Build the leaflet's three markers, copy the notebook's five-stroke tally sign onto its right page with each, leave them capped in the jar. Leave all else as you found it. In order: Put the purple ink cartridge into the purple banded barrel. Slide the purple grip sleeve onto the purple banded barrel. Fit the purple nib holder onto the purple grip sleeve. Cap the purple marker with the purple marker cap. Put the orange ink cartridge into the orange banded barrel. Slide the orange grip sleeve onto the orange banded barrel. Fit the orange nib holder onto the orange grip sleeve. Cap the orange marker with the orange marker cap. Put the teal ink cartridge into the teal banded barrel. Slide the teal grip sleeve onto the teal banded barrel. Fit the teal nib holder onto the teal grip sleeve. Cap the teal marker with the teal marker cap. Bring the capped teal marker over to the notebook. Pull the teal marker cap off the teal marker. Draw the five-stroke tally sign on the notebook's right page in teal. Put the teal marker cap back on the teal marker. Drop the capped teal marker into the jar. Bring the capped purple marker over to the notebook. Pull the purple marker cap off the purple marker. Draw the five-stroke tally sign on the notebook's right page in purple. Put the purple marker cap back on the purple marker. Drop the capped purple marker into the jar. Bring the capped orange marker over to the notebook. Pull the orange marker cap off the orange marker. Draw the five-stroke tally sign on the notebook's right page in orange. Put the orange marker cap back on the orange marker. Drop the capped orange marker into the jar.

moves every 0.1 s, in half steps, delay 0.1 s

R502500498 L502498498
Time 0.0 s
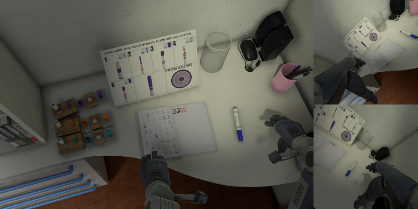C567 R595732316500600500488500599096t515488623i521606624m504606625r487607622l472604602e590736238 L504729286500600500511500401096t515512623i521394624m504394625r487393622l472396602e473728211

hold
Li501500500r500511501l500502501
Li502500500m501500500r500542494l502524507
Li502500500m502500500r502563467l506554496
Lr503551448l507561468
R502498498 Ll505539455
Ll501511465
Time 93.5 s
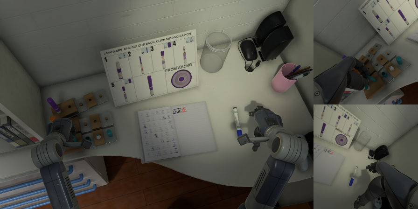C567 R580732324500600500506500600096t515488623i521606624m504606625r487607622l472604602e561736249 L425757326500600500512500401002t515462624i524443626m507446625r491460563l479461556e448733231

L487426496e461470510
L475424492e458464511
L468432489e460464508
L464460488
L468486489
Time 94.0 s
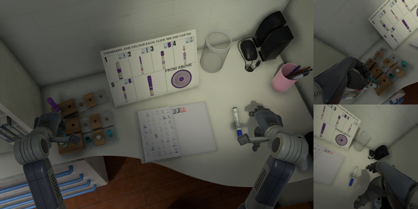C567 R580732324500600500506500600096t515488623i521606624m504606625r487607622l472604602e561736249 L419738325500600500512500401002t515462624i524443626m507446625r491460563l479461556e436724233

L477498492
L487498494
L495498496
hold
hold
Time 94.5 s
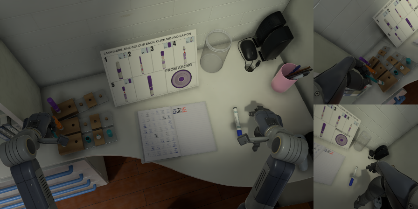C567 R580732324500600500506500600096t515488623i521606624m504606625r487607622l472604602e561735249 L414737323500600500512500401002t515462624i524443626m507446625r491460563l479461556e436723233

hold
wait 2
L503502492511500497500
L504506489520500496500
L503504491e531528489
L502500494504500499500
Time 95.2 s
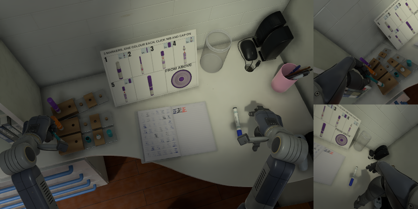C567 R580732324500600500506500600096t515488623i521606624m504606625r487607622l472604602e561735249 L414738322502600509512509401002t515462624i524443626m507446625r491460563l479461556e441728231

hold
hold
L501498498
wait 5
L503500499
L503502499
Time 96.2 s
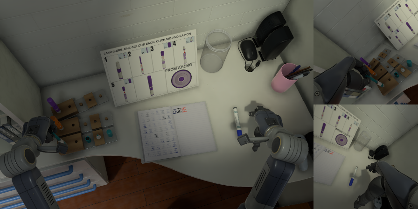C567 R580732324500600500506500600096t515488623i521606624m504606625r487607622l472604602e561735249 L414738322502600509512509401002t515462624i524443626m507446625r491460563l479461556e441728231

L501508498
L501514498e513512506
Le513512506
hold
L503498497
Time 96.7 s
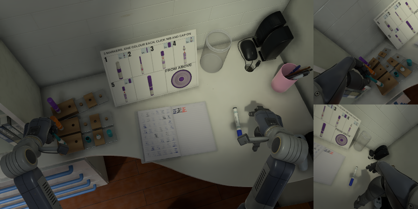C567 R580732324500600500506500600096t515488623i521606624m504606625r487607622l472604602e561736249 L414741323502600509512509401002t515462624i524443626m507446625r491460563l479461556e443730232

hold
hold
hold
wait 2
L501510498
L501526498
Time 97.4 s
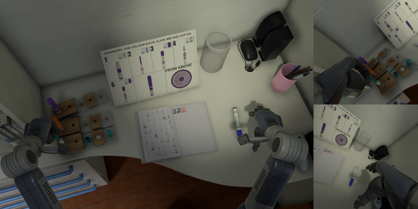C567 R580732324500600500506500600096t515488623i521606624m504606625r487607622l472604602e561736249 L415741322502600509512509401002t515462624i524443626m507446625r491460563l479461556e443730231

L501538498e526518504
L501542498e535524510
L503544499
L503542499t500498500
L501524498t500499500i500501500
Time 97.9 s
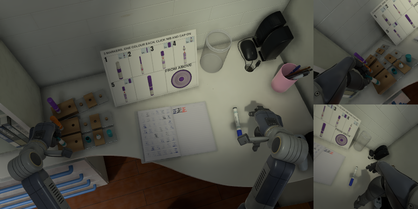C567 R580732324500600500506500600096t515488623i521606624m504606625r487607622l472604602e561736249 L414752323502600509512509401002t515462624i524443626m507446625r491460563l479461556e450735232

L501508496t500501500i500499500m500499500
Lt500502500i500498500m500497500
Lt500504500i500496500m500496500
Lt500505500i500495500m500495500
Lt500505500m500493500r500500502l500500501
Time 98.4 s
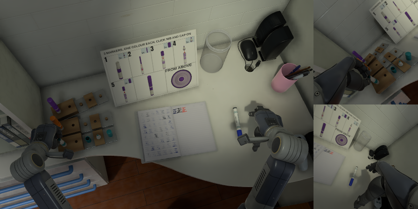C567 R580732324500600500506500600096t515488623i521606624m504606625r487607622l472604602e561735249 L414755322502600509512509401008t515465624i524440626m507443625r491460563l479461556e452736232

Lm500495500l500500502
hold
Lr500500502l500500502
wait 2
L503486499
L506476500t500504500i500496500m500496500
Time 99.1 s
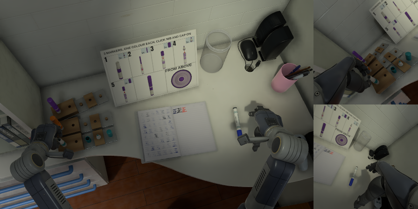C567 R580732324500600500506500600096t515488623i521606624m504606625r487607622l472604602e561735249 L414755322502600509512509401016t515469624i524437626m507437625r491460566l478461559e452736232

L533480509497500501500t500507500i500494500m500494500
L563494519495500503500t500506500
L577514523493500502500
L573530522493500502500
L556552517493500502500
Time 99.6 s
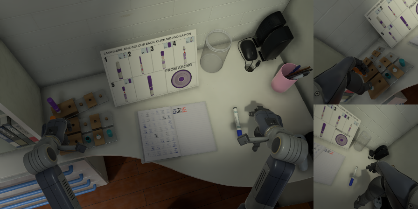C567 R581732324500600500506500600096t515488623i521606624m504606625r487607622l472604602e561735249 L427754327501600505512505401028t515475624i524431626m507431625r491460566l478461559e456739235

L537568510494500500500e530514498
L523560506496500501500
L516540503497500501500
L512524502497502501500
L506512500
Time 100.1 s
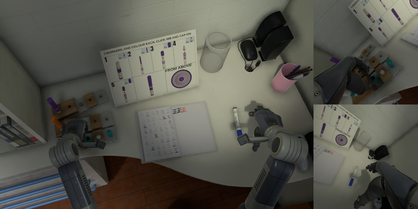C567 R580732324500600500506500600096t515488623i521606624m504606625r487607622l472604602e561735249 L435768329500600501512501401029t515475624i524431626m507431625r491460566l478461559e462741234

L504502499500500500500
L503498497
hold
L501498498
hold
